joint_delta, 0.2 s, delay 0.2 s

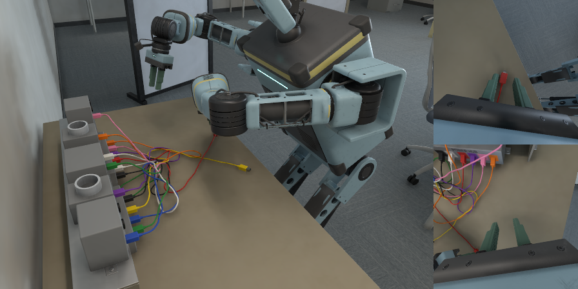R joints 134 80 -90 124 92 -84 25, 451 -363 193, 28 10 -95, 33 -94 0, 32. L joints 118 -13 -100 95 97 -56 -22, 261 -224 61, -27 -35 -90, -80 61 0, 32. Torso joints 363. Base. Camera 720 829 680, -34 -78 -53, -91 40 0

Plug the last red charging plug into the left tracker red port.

R499500499500499501500500 L487496480486496515483500 B500500500
